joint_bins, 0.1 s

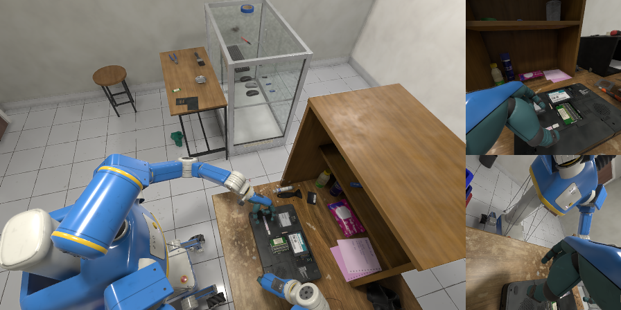R joints 69 88 -70 99 137 -84 -111, 466 -304 165, 14 12 -98, -64 77 0, 34, tips 15 13 124, 15 81 126, 6 43 74. L joints 45 26 -36 107 44 -69 64, 566 -78 148, -11 -60 -79, -98 18 0, 34, tips 15 -13 124, 15 -80 125, 6 -44 74. Torso joints 474. Base. Camera 291 -353 1109, 24 55 -80, 92 -39 1

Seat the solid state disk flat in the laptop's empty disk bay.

128 128 128 128 128 128 128 90 128 128 128 128 128 128 128 128 128 125 131 130 134 130 127 128 88 128 128 128 128 128 128 128 128 128 128 128 128 128
